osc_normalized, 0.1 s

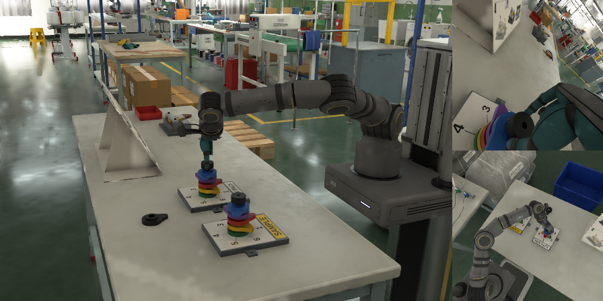R 545 -140 116, 1 1 -100, -33 -94 -1, 23, tips 13 15 104, 13 64 105, 6 37 53. Base. Camera 942 1053 585, -34 -88 -32, -93 36 0

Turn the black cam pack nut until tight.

[-0.003, 0.001, 0.003, 0.003, 0.004, 0.321, 0.25, 0.000, 0.000, 0.000, 0.000, 0.006, 0.000, 0.000, 0.000, 0.013, 0.000, 0.000, 0.000]
